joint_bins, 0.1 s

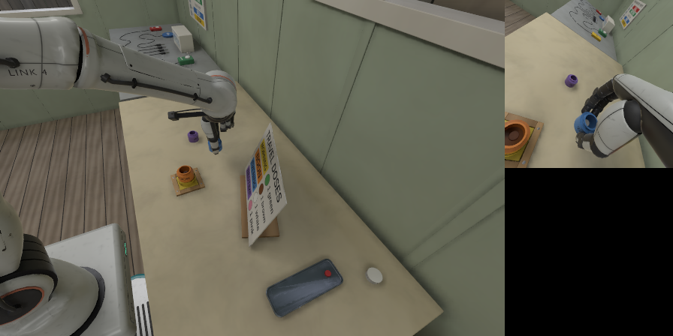R joints -21 13 108 31 52 -98, 534 309 101, 2 0 -100, 24 97 0, 39, tips 21 36 176, 33 95 178, 8 97 178, -14 60 80, -31 59 72. Torso joints 473. Base. Camera 368 -295 625, 32 61 -72, 90 -44 4

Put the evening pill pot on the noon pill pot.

131 128 127 116 155 93 46 128 128 128 128 128 128 128 128 128 128 128 128 128 128 128 128 128 128 128
